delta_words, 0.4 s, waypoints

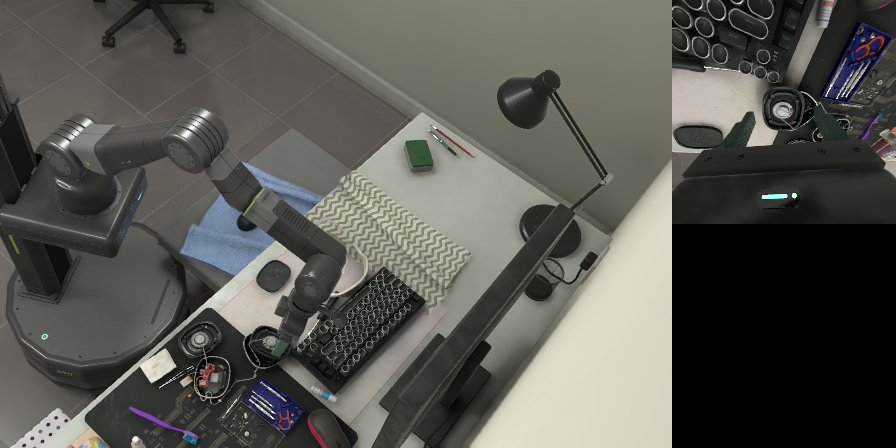R 52 1437 695, -25 96 -9, -25 -15 -95, 85. Camera 1511, 10 82 57, 99 -12 0

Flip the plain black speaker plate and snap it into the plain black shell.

R left 4 down 44 near 5 tipaway 0
